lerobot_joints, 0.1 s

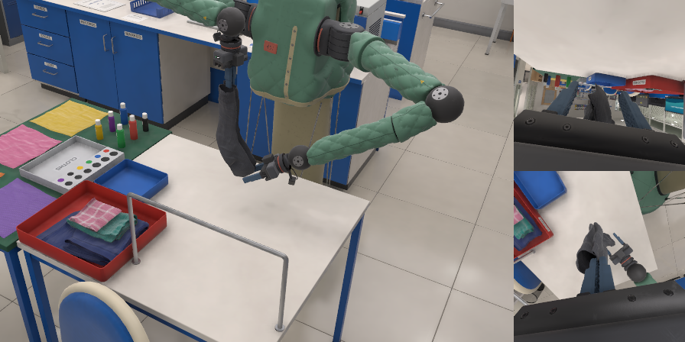R joints 119 26 -100 113 115 -83 8, 615 48 457, -1 0 -100, -97 24 1, 3. L joints 93 59 -128 127 -126 1 -173, 593 122 107, 26 -83 -50, 97 24 9, 69. Torso joints 728. Base. Camera 2056 918 1242, -74 -39 -56, -49 87 4
{"right_j1.pos": 118.7, "right_j2.pos": 25.9, "right_j3.pos": -99.8, "right_j4.pos": 113.2, "right_j5.pos": 114.9, "right_j6.pos": -83.3, "right_j7.pos": 7.6, "right_grip.pos": 3, "left_j1.pos": 92.8, "left_j2.pos": 59.3, "left_j3.pos": -128.2, "left_j4.pos": 126.9, "left_j5.pos": -126.3, "left_j6.pos": 1.3, "left_j7.pos": -172.6, "left_grip.pos": 63, "t1.pos": 728.4, "forward.pos": 0.0, "left.pos": 0.0, "turn_left.pos": 0.0}

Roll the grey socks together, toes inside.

{"right_j1.pos": 118.7, "right_j2.pos": 25.9, "right_j3.pos": -99.8, "right_j4.pos": 113.2, "right_j5.pos": 114.9, "right_j6.pos": -83.3, "right_j7.pos": 7.7, "right_grip.pos": 0, "left_j1.pos": 92.8, "left_j2.pos": 59.3, "left_j3.pos": -128.2, "left_j4.pos": 126.9, "left_j5.pos": -126.3, "left_j6.pos": 1.3, "left_j7.pos": -172.6, "left_grip.pos": 63, "t1.pos": 728.4, "forward.pos": 0.0, "left.pos": 0.0, "turn_left.pos": 0.0}
